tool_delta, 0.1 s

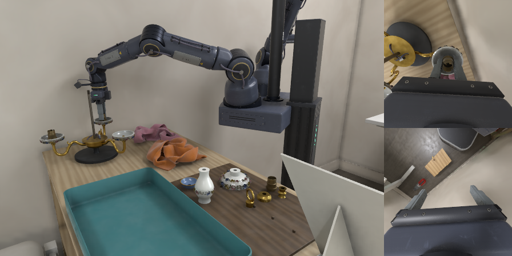R 534 84 1639, 0 100 0, -100 0 4, 110. L -409 302 1192, 0 100 0, -4 0 100, 28. Base. Camera 430, -1 29 96, 100 2 0

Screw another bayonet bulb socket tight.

R500500500 L500500500500500505473 B500500500
